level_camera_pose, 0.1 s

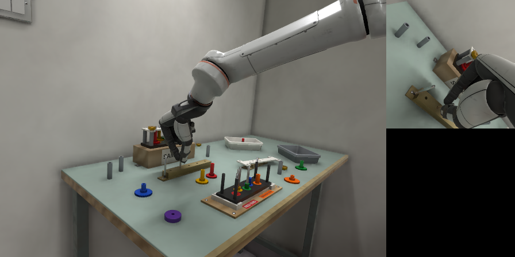R -25 204 690, 16 95 26, -72 -7 69, 0, tips 21 54 176, 23 76 178, 9 62 100, -14 57 89, -30 56 80. Base. Camera 1065, 1 17 99, 100 -7 0
R494551423516595526428493569000t500500500i500500500m500500500r500500500l500500500 B500500500

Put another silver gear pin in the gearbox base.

Rt501511497i502490497m500500496r500501496l500501497
